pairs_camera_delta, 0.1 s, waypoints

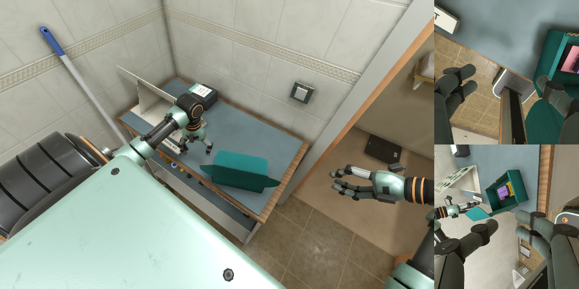R 354 104 569, -59 1 80, 51 77 37, 21, tips 0 -19 146, 12 18 147, -12 19 147. L -86 28 808, 1 64 77, 99 12 -11, 77, tips 0 48 146, 12 -47 147, -12 -46 147. Base. Head 38 54. Camera 805, 0 -59 -81

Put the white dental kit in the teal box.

R: position x=+0 y=+0 z=+0 rotation rx=-0.4 ry=+0.6 rz=+0.5 grip=+1 thumb thumb_x=+0 thumb_y=+0 thumb_z=+0 index index_x=+0 index_y=+0 index_z=+0 middle middle_x=+0 middle_y=+0 middle_z=+0 | L: position x=-40 y=-18 z=+26 rotation rx=+1.1 ry=+4.6 rz=+5.6 grip=+37 thumb thumb_x=+0 thumb_y=+22 thumb_z=+0 index index_x=+0 index_y=-22 index_z=+0 middle middle_x=+0 middle_y=-21 middle_z=+0 | base forward=+0 left=+0 turn_left=+0.0 | head pan=-0.3 tilt=+0.0
